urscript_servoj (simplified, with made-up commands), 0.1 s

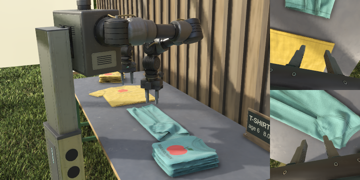R joints 88 7 -116 120 -68 -14 -9, 363 -83 151, 0 0 -100, 49 -87 0, 42. L joints 87 43 -110 115 -71 -11 56, 441 294 162, 0 0 -100, -97 23 0, 50. Torso joints 867. Base. Camera -521 -1296 673, 52 81 -29, 84 -55 -3
right: servoj([1.5395, 0.1248, -2.0245, 2.0936, -1.1854, -0.2465, -0.1558])
right: rq_move(157)
left: servoj([1.5197, 0.7586, -1.9168, 2.0010, -1.2358, -0.1883, 0.9825])
left: rq_move(139)
set_torso([0.867])
set_base([0.000, 0.000, 0.0000])

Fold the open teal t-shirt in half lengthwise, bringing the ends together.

right: servoj([1.5391, 0.1213, -2.0237, 2.0889, -1.1854, -0.2447, -0.1567])
left: servoj([1.5190, 0.7532, -1.9157, 1.9957, -1.2359, -0.1868, 0.9829])
set_base([0.000, 0.000, 0.0046])
